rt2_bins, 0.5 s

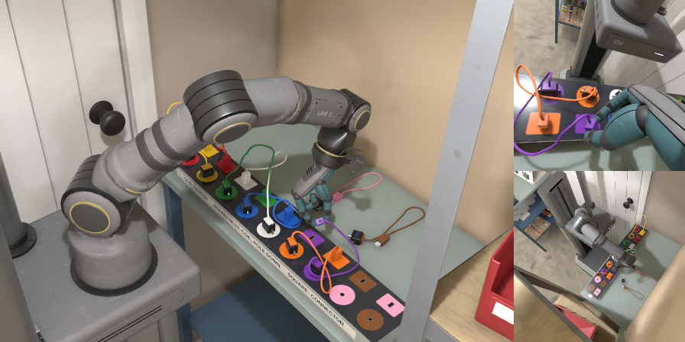R 415 -136 943, 11 -37 -92, -80 53 -30, 4, tips 12 27 105, 14 50 105, 5 38 53. Base. Camera -251 -778 1838, 48 59 -65, 78 -62 1

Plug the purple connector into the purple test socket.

0 125 129 131 93 172 168 255 128 128 128 128 128 128 128 128 128 128 128 128
